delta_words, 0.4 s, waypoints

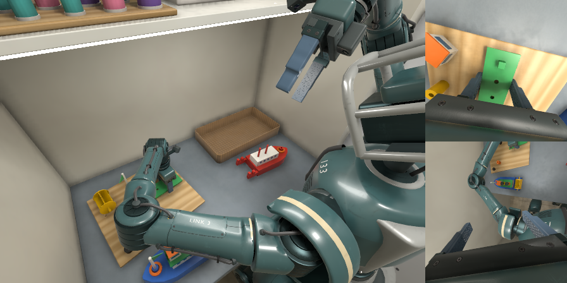R 140 167 311, -42 84 -34, 53 53 66, 110. L -179 685 483, -1 100 0, 67 0 -74, 58. Base. Camera 710, 1 68 73, 100 -2 0

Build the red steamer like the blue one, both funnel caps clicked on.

R right 0 L right 58 up 37 away 20 cw 2 close 7
